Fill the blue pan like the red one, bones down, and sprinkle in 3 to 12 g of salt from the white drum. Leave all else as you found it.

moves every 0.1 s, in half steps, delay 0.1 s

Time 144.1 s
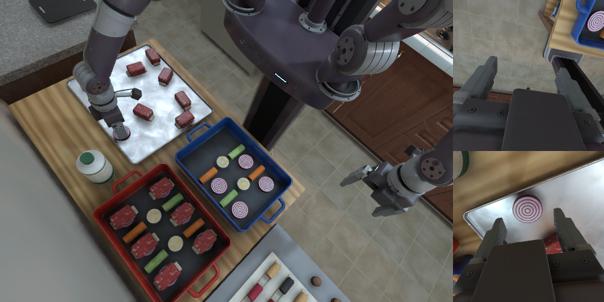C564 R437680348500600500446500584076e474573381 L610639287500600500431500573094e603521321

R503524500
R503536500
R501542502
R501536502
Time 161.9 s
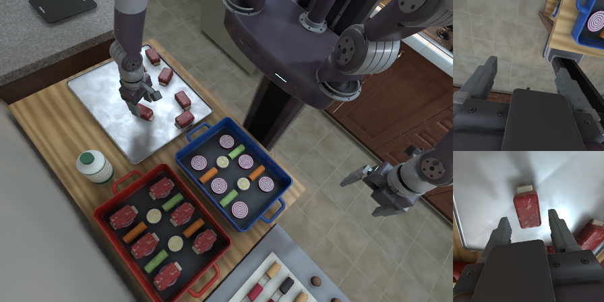C564 R454680369500600500543500590060e477560388 L610639287500600500431500573094e603521321

R498532504
R501540502
R501532502
R500520503
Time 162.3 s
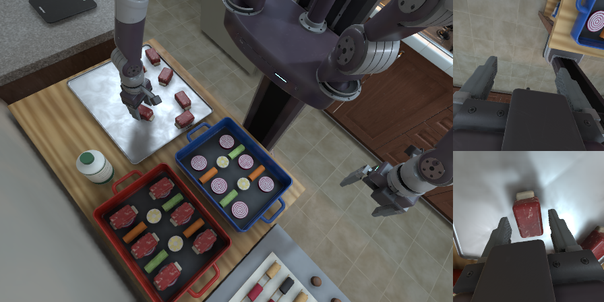C564 R453687369500600500543500590060e475566387 L610639287500600500431500573094e603521321

hold
hold
R501498502
R501500502500502500475
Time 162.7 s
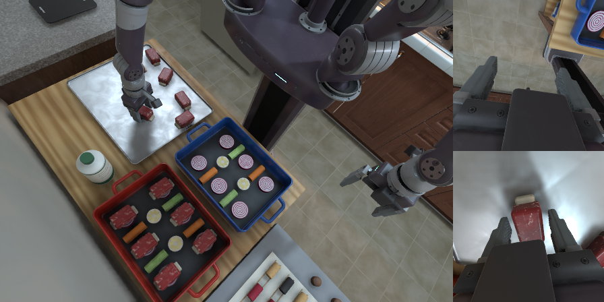C564 R453690369500600500543500590060e474569387 L610639287500600500431500573094e603521321

hold
hold
hold
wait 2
R501486502
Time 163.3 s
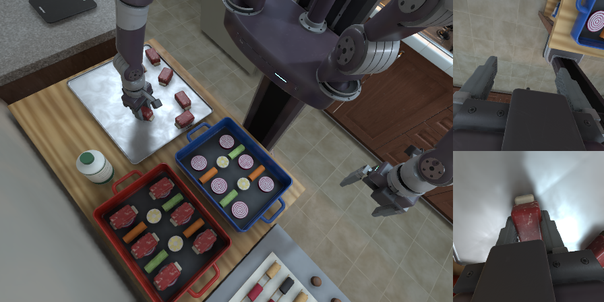C564 R453690369500600500544500590038e475569387 L610639287500600500431500573094e603521321

R501468502
R504444499
R514426495
R535428483500496500500
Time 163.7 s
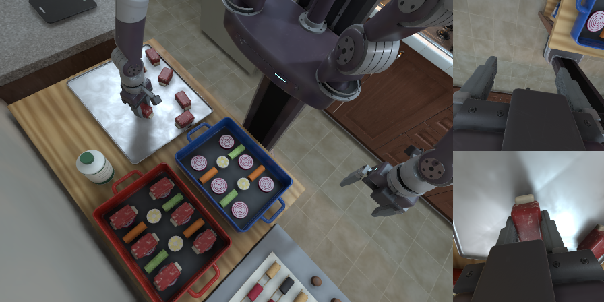C564 R453683369500600500544500590038e476563388 L610639287500600500431500573094e603521321

R555440470500492500500
R574460459500486500500
R585480453500478500500
R591492451499472498500
